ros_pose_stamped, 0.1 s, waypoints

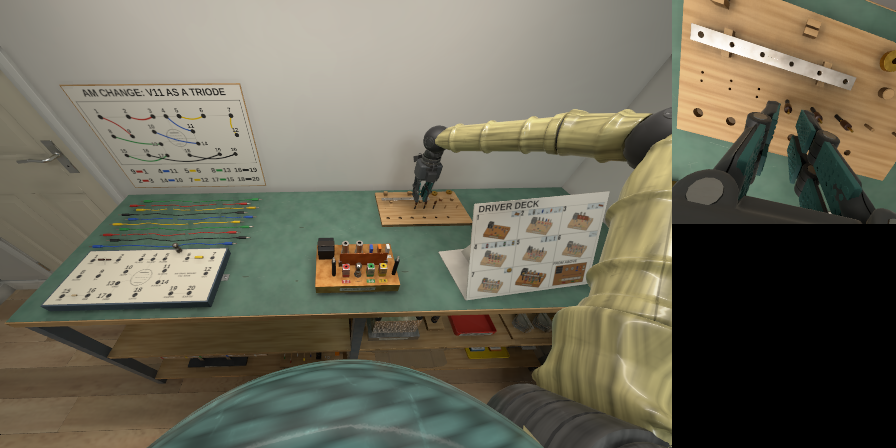R 800 -489 98, 0 0 -100, -16 -99 1, 21. Base. Camera 130 -16 680, 69 -13 -71, -19 -98 0
pose: {position: {x: 0.8004, y: -0.4893, z: 0.0984}, orientation: {x: 0.997, y: -0.081, z: -0.001, w: 0.002}}
gripper: {position: 0.0210}
base: {forward: 0.0000, left: 0.0000, turn_left: 0.000}

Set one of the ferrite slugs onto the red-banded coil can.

pose: {position: {x: 0.8005, y: -0.4895, z: 0.0881}, orientation: {x: 0.996, y: -0.086, z: 0.003, w: 0.000}}
base: {forward: 0.0002, left: 0.0001, turn_left: 0.000}
